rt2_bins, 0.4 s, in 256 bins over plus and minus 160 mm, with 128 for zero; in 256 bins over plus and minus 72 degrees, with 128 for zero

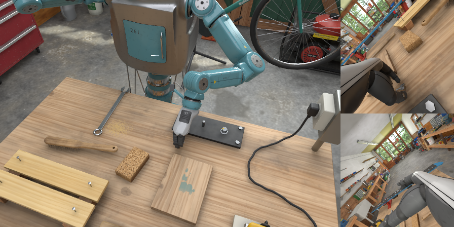R 449 -11 1339, 33 93 -14, 93 -35 -10, 96, tips 15 -12 123, 21 106 124, 4 106 125. L 540 301 880, 0 0 -100, -100 0 0, 15, tips 15 -26 124, 15 -67 125, 6 -44 74. Camera 1059 448 1609, -64 -23 -74, -34 94 0

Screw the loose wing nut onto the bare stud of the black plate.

0 128 128 128 128 128 128 0 128 128 128 128 128 128 128 128 128 128 128 126 128 128 128 214 128 128 128 128 128 128 128 128 128
